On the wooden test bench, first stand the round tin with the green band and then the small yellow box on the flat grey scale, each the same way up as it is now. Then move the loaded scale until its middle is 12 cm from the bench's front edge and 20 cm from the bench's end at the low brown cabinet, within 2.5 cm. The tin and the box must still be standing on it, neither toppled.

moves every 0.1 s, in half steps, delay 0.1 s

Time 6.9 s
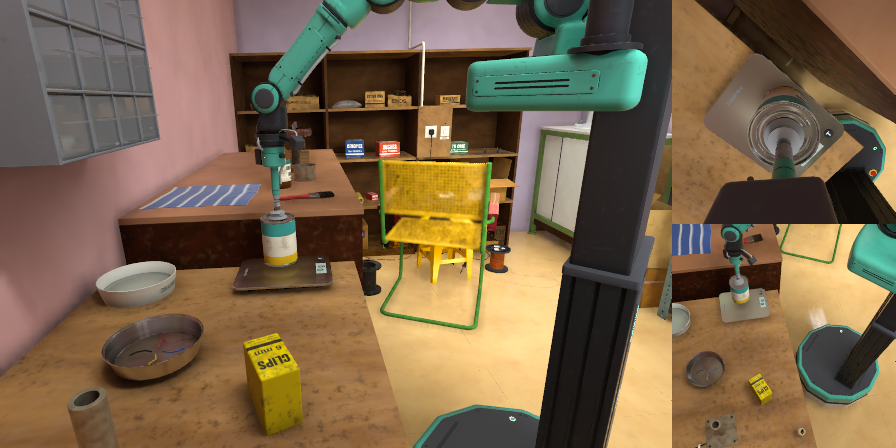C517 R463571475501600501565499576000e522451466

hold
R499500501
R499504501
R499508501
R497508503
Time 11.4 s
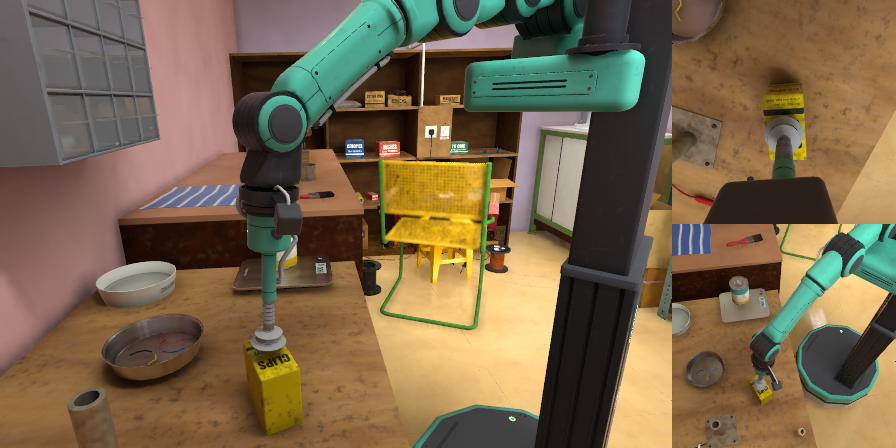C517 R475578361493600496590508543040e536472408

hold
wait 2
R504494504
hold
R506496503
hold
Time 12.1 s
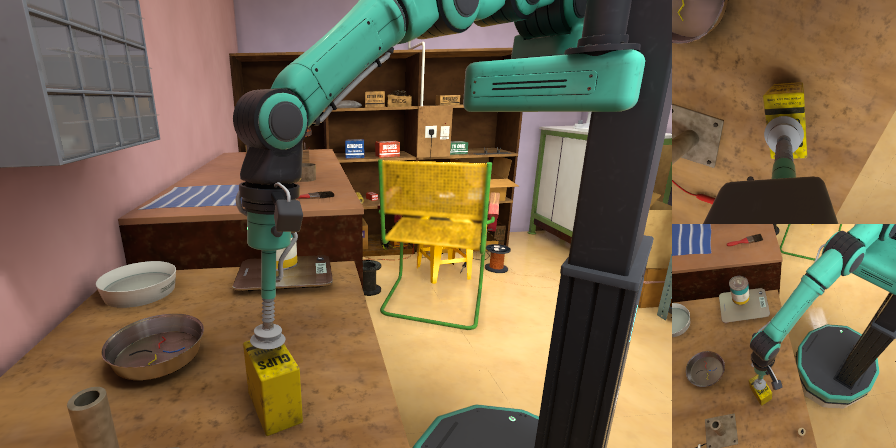C517 R475578361493600495590508543040e536471407

hold
R502508504
R502518504
R503524503
R501520501
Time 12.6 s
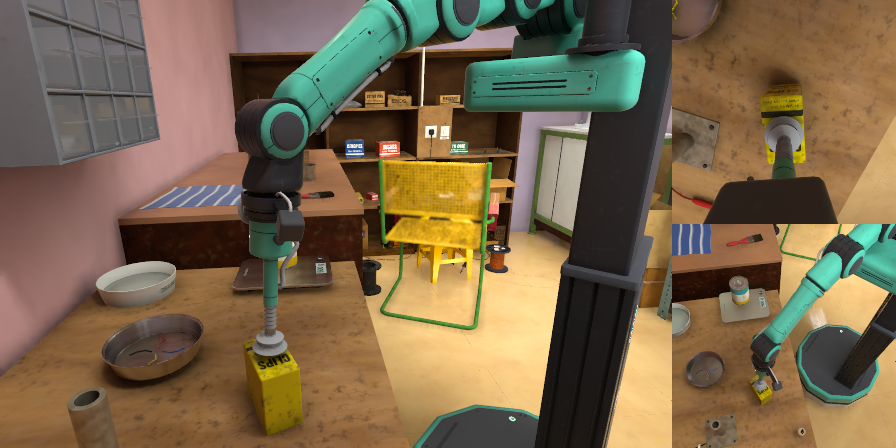C517 R475581361493600495590508543040e537476408

R503516503
R503512503499500501460
R504508504
R504506504
R504502504
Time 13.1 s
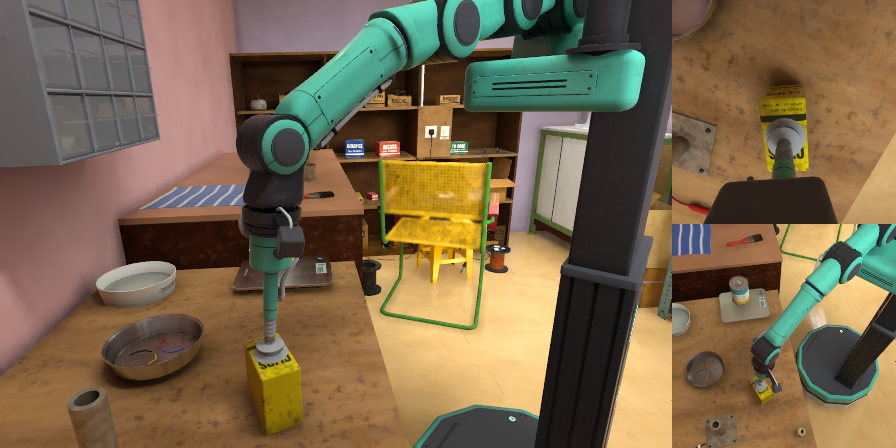C517 R475584361492600495590509543000e537480408

hold
hold
hold
hold
R493502499500500500500
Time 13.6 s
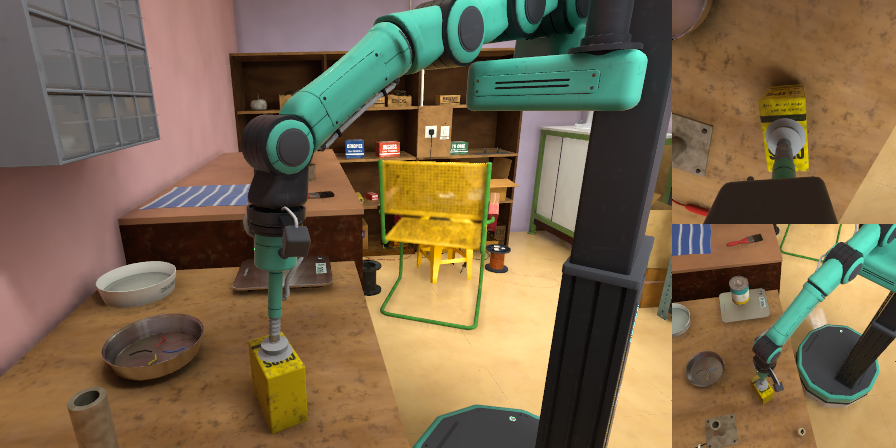C517 R476584361493600495590509543000e538482408

R496502499
hold
hold
hold
R496482502
R495464509500498500500
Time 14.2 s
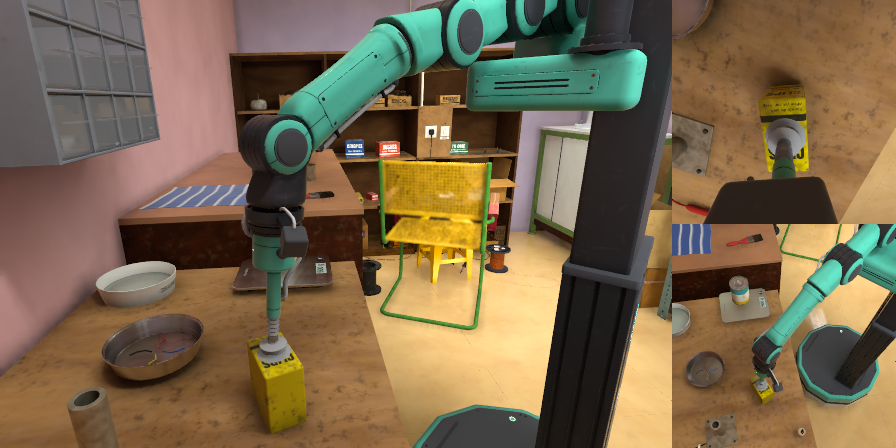C517 R476584361493600495590508543000e537480408

R490448529500490500500
R492450557500480500500
R487464583500466500500
R487484604501452499500
R485498613501444499500
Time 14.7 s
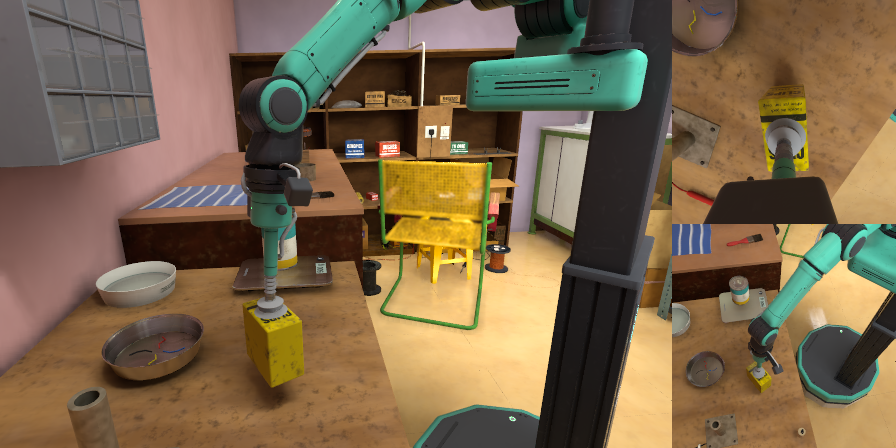C517 R474573376494600494579509560000e532457416

R480498611500442500500
R483500611500442500500
R485500613501440501500
R483498611501440501500
R485500613500442500500
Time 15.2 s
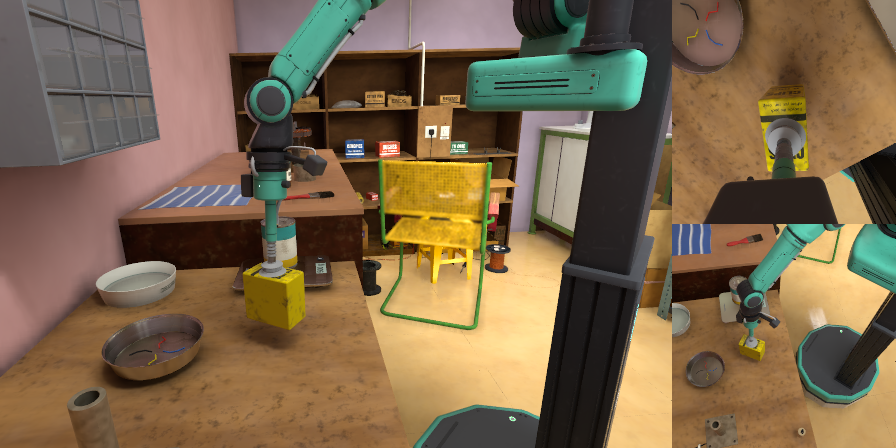C517 R470573406497600491537509593000e526450432

R485500613501444499500
R483500611503448500500
R482498613501462501500
R485500613500480500500
R486504608500490500500
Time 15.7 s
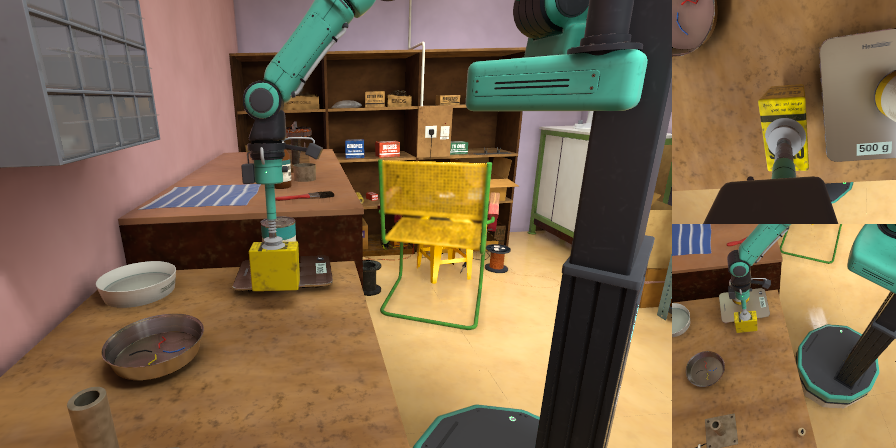C517 R466572433501600491496509600000e523450446

R487512596
R489522566
R495526536
R496518513
R496508504
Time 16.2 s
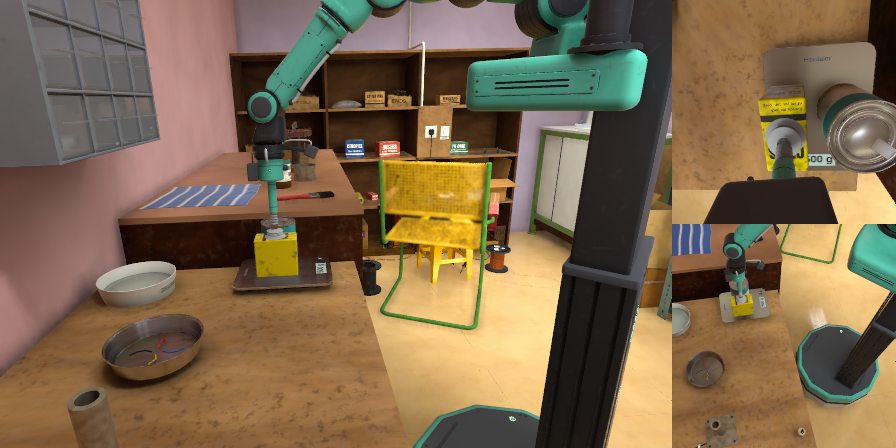C517 R464576454502600491492509599000e522455458

hold
R499500501
hold
hold
R497502500
R496504499
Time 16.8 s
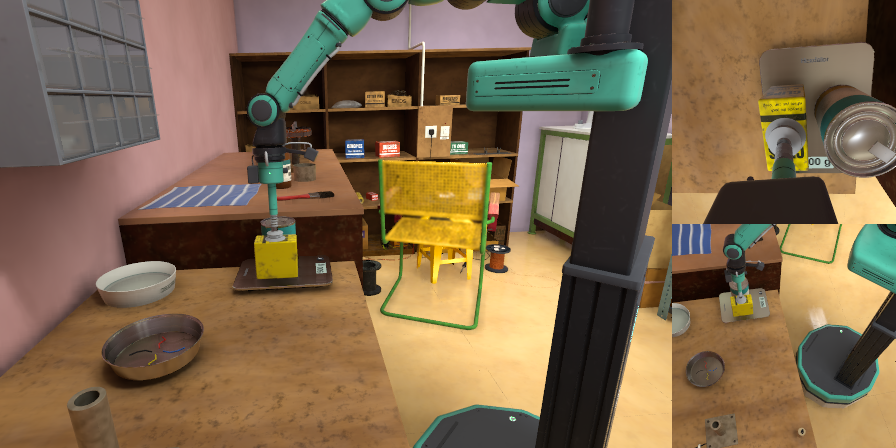C517 R464577454501600492492508599000e522456458

R496502499499500499500
hold
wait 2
R499502501
R499508501
R499512501
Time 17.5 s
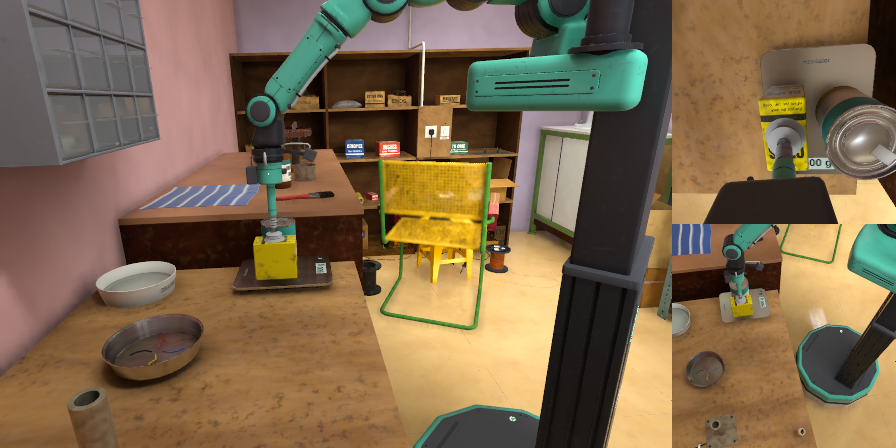C517 R463577454502600492492509599000e521457458

R499512501
R497510500
R499500501
hold
hold
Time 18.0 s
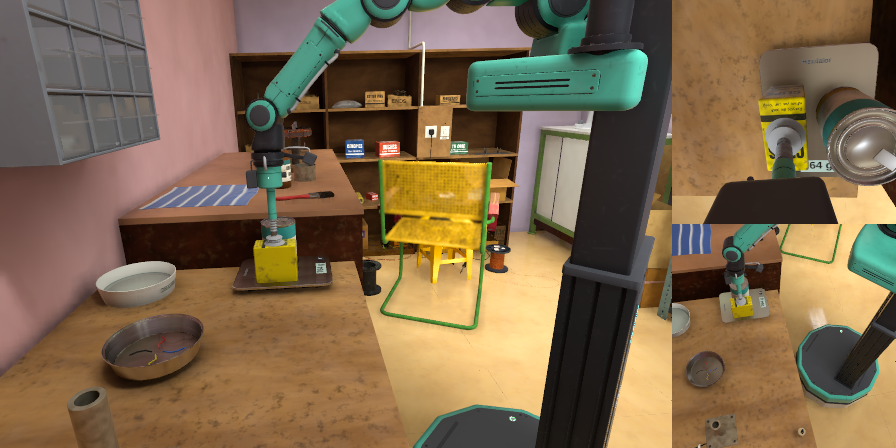C517 R463579454502600492492509599000e521458458

hold
hold
hold
R497502500500500500530
hold
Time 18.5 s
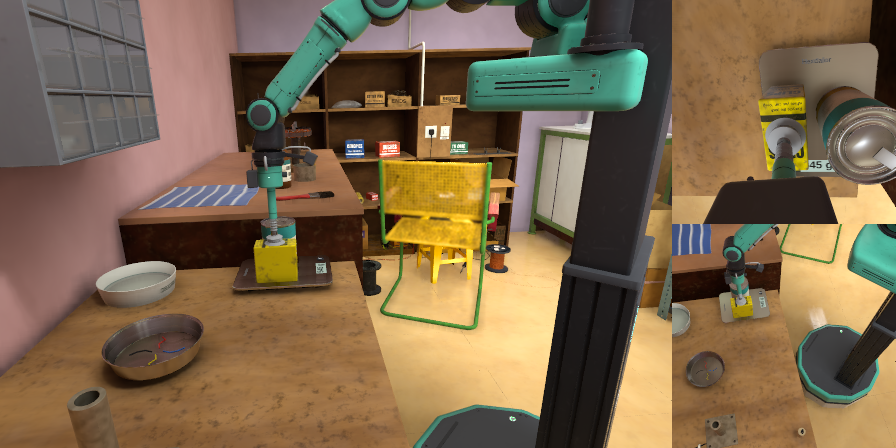C517 R464579454502600492492509599000e521458458

hold
hold
R503498503
R509482502
R514468502
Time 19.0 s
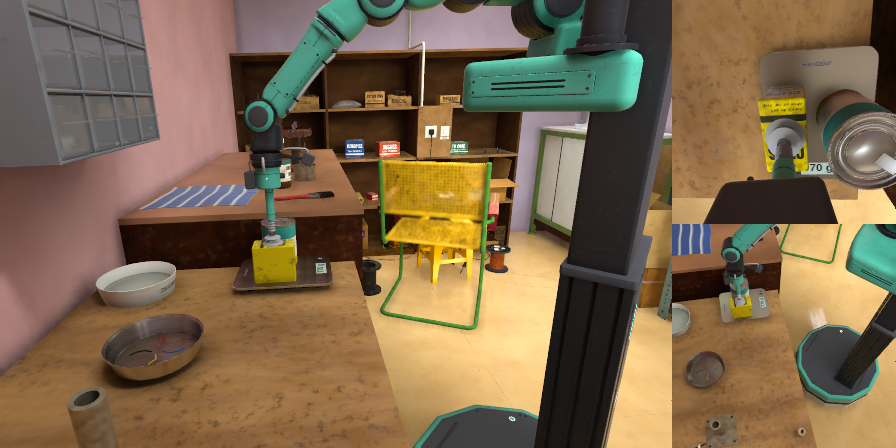C517 R463579454502600492492508599040e522456458

R527466500501500501500
R540474498
R563486495503500500500
R580496494506500500500
R576502496506500500500
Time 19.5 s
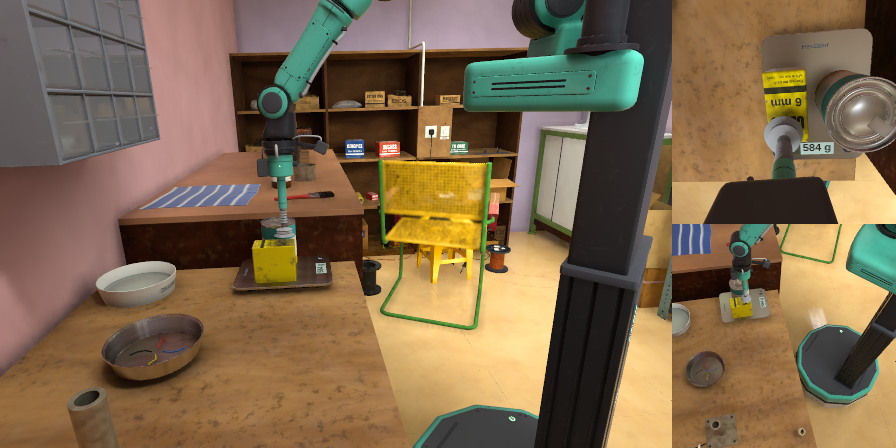C517 R473573454501600493492507599040e526442457

R564512498506500500500
R541528499504500501500
R524546500504500501500
R511568499506500500500
R504578498
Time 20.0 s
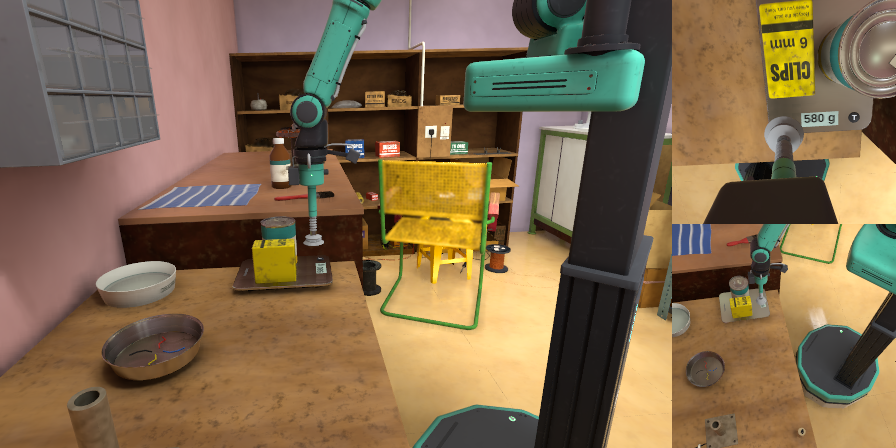C517 R485579453500600498492502600040e526442455

R503568500
R501546501
R501522501
hold
hold
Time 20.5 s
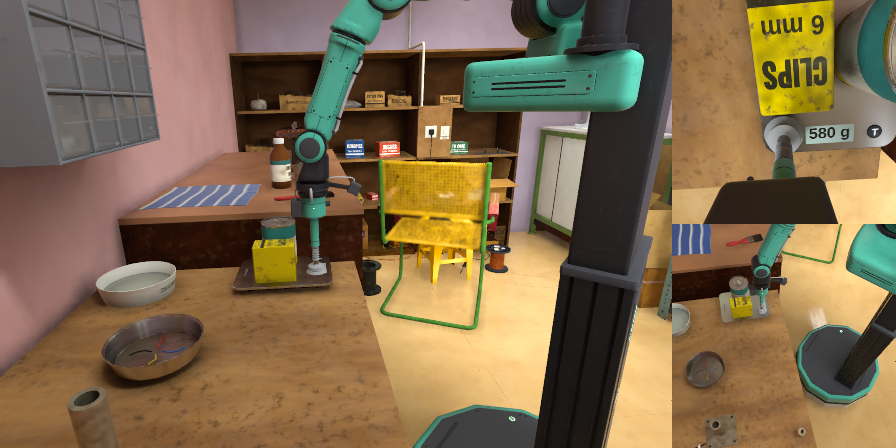C517 R485595453500600499492501600040e524456454

R504498501501500501500
hold
R503498500
hold
hold
R503498500
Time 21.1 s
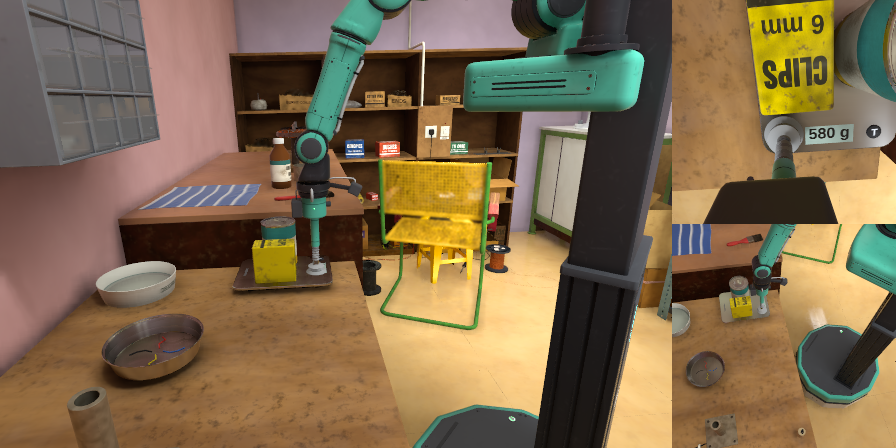C517 R486595453500600500492500600040e524456454

R506496500
hold
hold
hold
R503508500
R504518501
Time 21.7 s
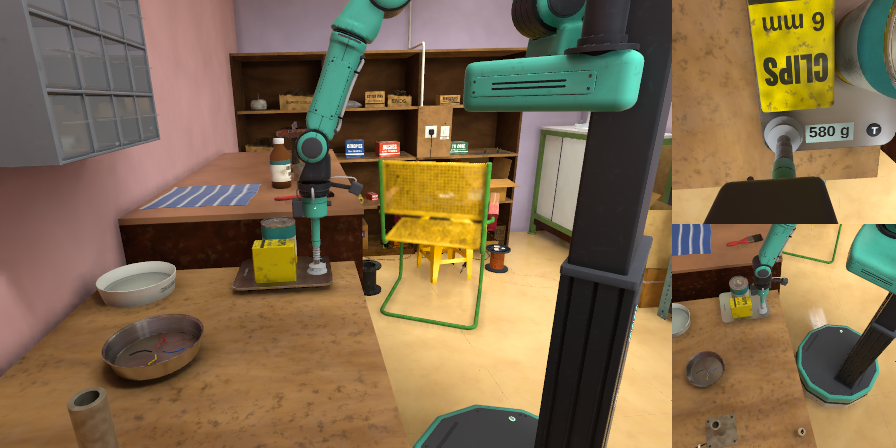C517 R486594453500600500492500600040e524455454

R506524503
R504520501
R503516500
R503512500499500501460
R503508500
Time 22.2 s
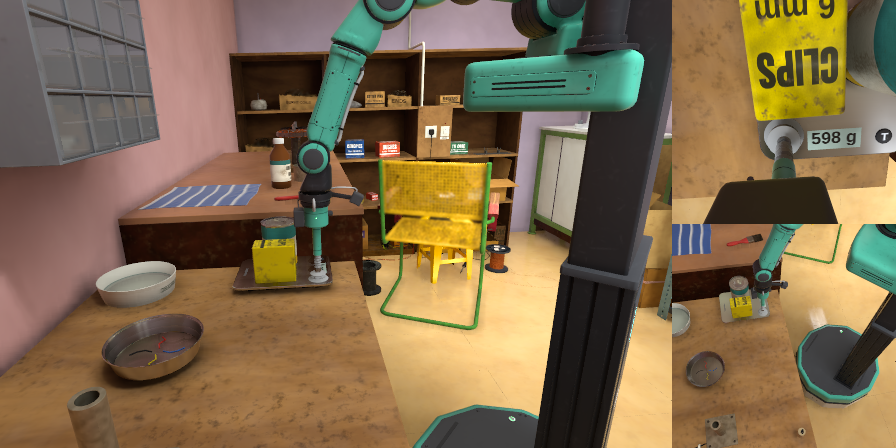C517 R487600453500600500492500600040e523461454

R503506500500500500500
hold
hold
hold
hold
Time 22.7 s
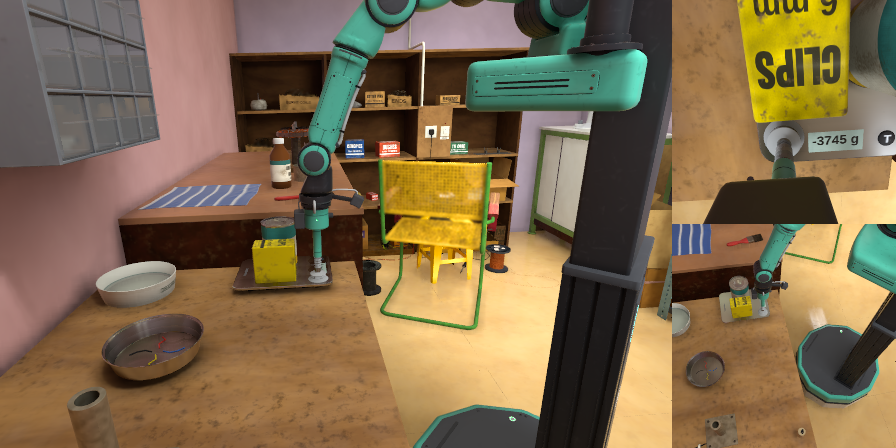C517 R487601453500600500492500600000e523462454

R507502495
R511502485
R518502474
R523502462
R527502452
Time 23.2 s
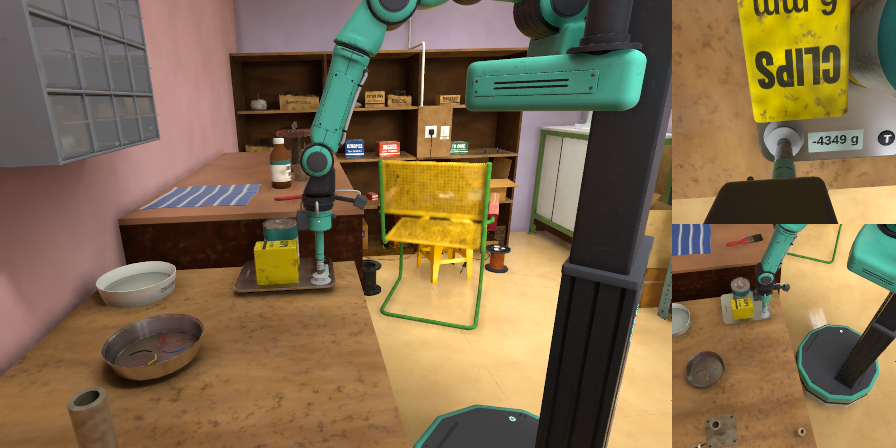C517 R489601449499600500493500600000e523461452

R531500447
R532500443
R532500443
R531500445
R530500446
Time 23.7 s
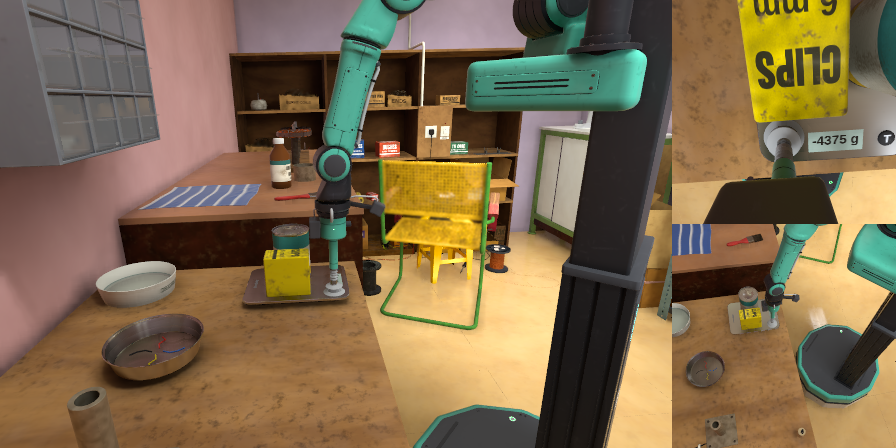C517 R496601435499600500493500600000e525459442

R526500450
R525500458
R518500468
R512500478
hold
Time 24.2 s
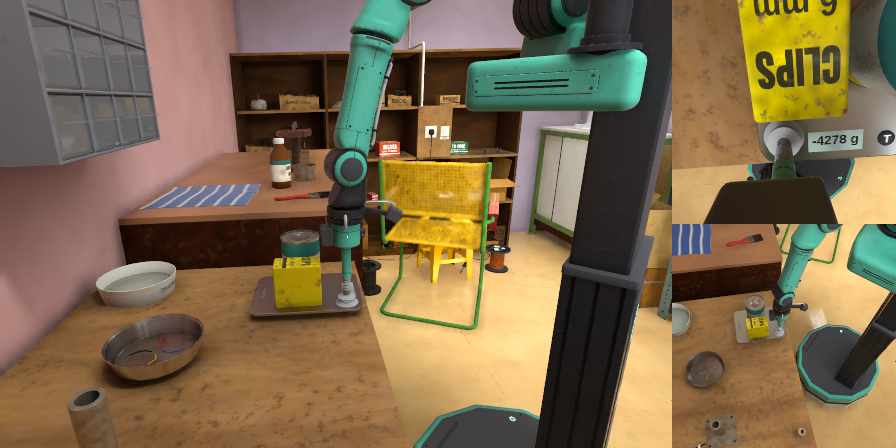C517 R502601425500600500493500600000e528457434

R504500496
hold
R501500499
R501500499500498500530
hold
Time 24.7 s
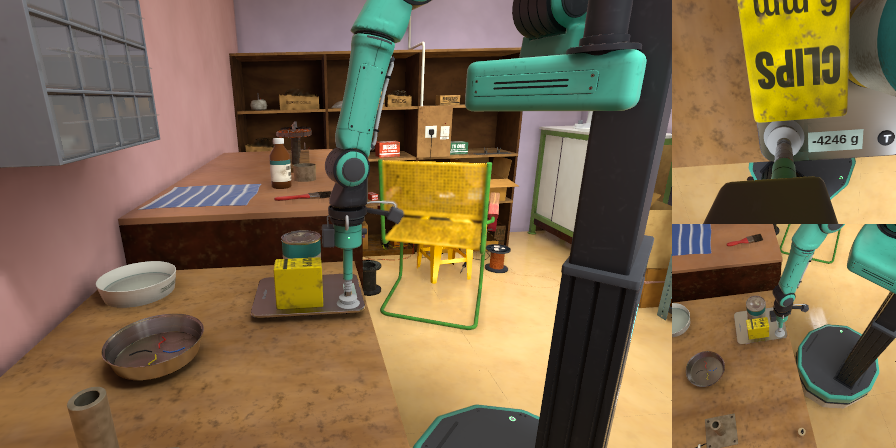C517 R502601424500600500493500600000e528457433

R501502499
hold
R501496501
R503480503
R504462501
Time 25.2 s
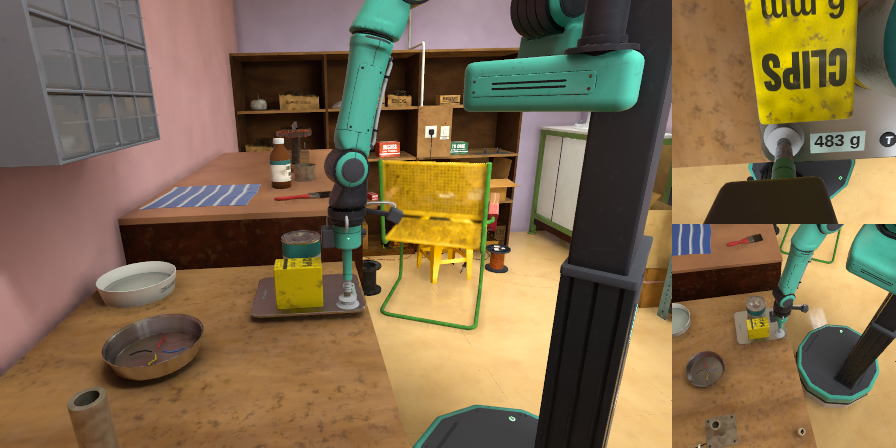C517 R502600423500600500492500600040e528457432

R507436495
R511414491
R515402484
R521396476
R526400475
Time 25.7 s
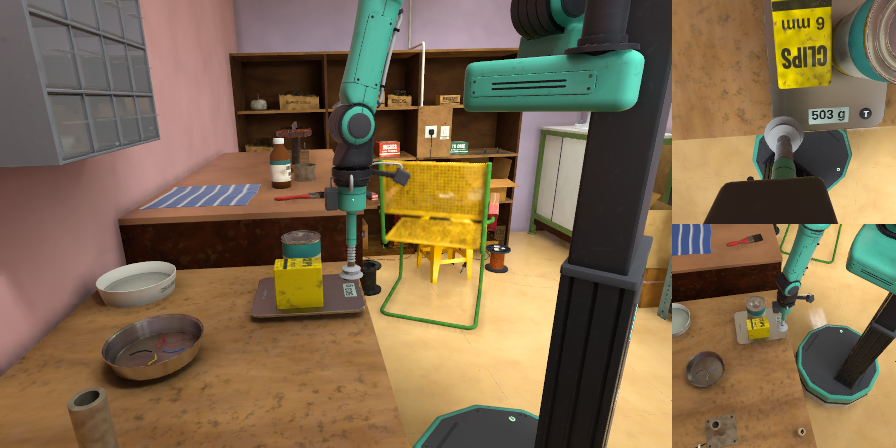C517 R505580421499600500492500600040e533440432

R524410473
R520430478
R513452485
R508476494
R503492500
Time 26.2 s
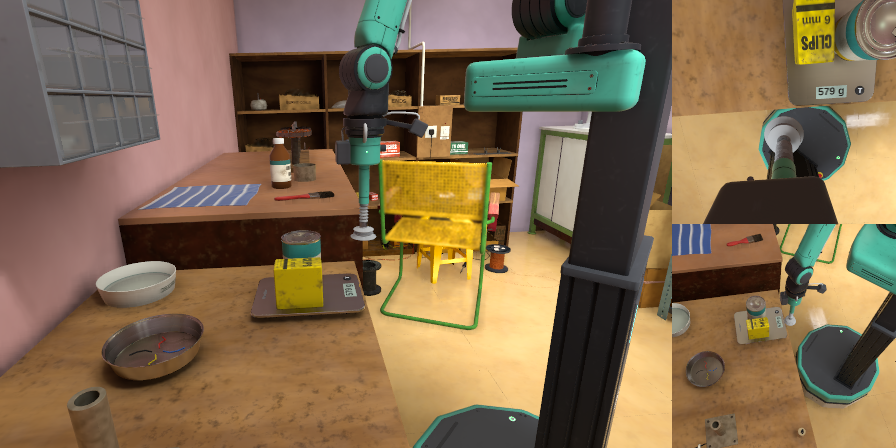C517 R510561415499600500492500600040e543421430

hold
hold
hold
hold
hold
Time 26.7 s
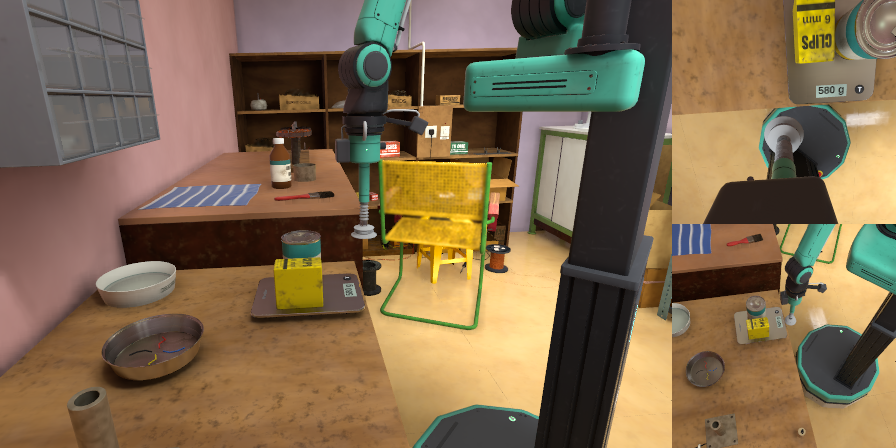C517 R510561415500600500492500600040e543421430

R500500503
hold
hold
hold
R501498501
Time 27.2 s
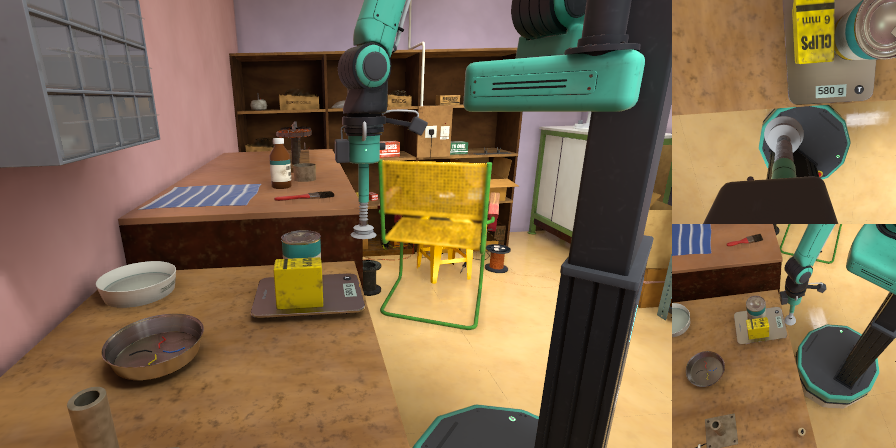C517 R509561415500600500492500600040e543421430

done
